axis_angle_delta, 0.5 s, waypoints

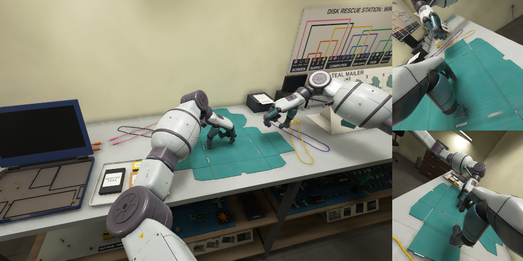R 867 -152 89, 1 27 -96, 1 96 27, 27, tips 24 25 133, 25 91 135, 8 54 93. L 888 81 22, 1 -1 -100, -9 100 -1, 58, tips 20 -2 153, 20 -107 154, 8 -54 91. Base. Camera 249 325 586, 80 -16 -58, -21 -98 -2

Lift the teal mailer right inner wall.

right position: 0.3 -4.8 0.2; rotation: 0.99 0.11 0.02 2.0; gripper: 2.7; thumb: 0.0 0.0 0.0; index: 0.0 0.1 0.0; middle: 0.0 -0.1 0.0
left position: 0.1 0.0 -2.6; rotation: 0.94 0.34 0.06 2.6; gripper: 5.7; thumb: 0.1 -0.4 0.1; index: 0.1 -0.3 0.0; middle: 0.0 0.0 0.0
base: 0.0 0.0 0.0
